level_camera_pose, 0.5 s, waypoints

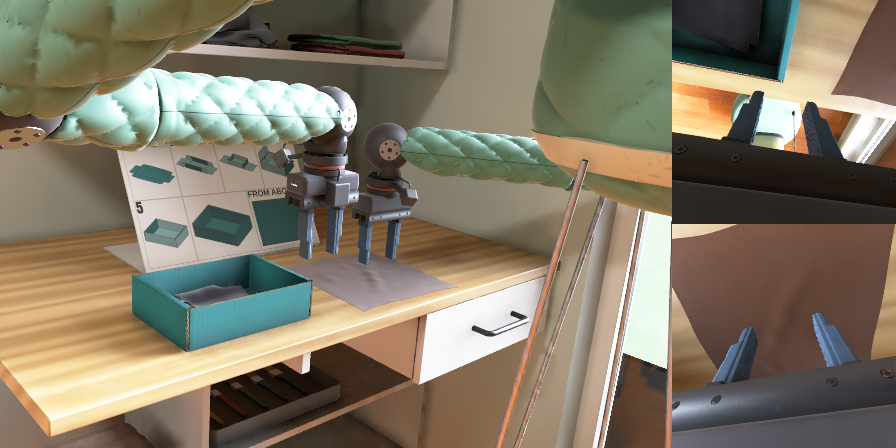R 107 367 1209, 0 100 0, -75 0 -66, 61. L -5 300 999, 1 100 0, 76 0 65, 43. Base. Camera 1221, 2 25 97, 100 -7 0
R527592552500600500425500434061 L499575500501600500576500565043 B500500500

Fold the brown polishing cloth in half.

R511593571500600500423500436048 L515579514500600500576500564043
